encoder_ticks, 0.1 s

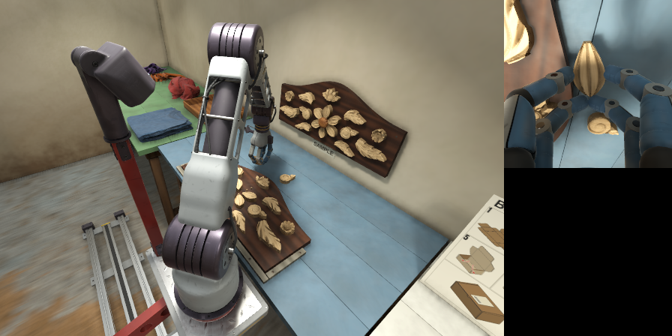R joints -39 34 101 0 44 23, 742 355 68, 1 1 -100, 96 27 1, 30, tips 18 -21 147, 18 25 147, -18 8 142, -18 -8 142. Torso joints 348. Base. Camera 203 -312 669, 47 64 -60, 81 -58 1
1605,2433,3203,2049,2550,2312,30,18,-21,147,18,25,147,-18,8,142,-18,-8,142,348,0,0,2048

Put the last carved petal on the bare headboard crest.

1606,2374,3302,2050,2515,2030,16,18,-10,143,18,9,142,-18,7,142,-18,-7,142,348,0,0,2048
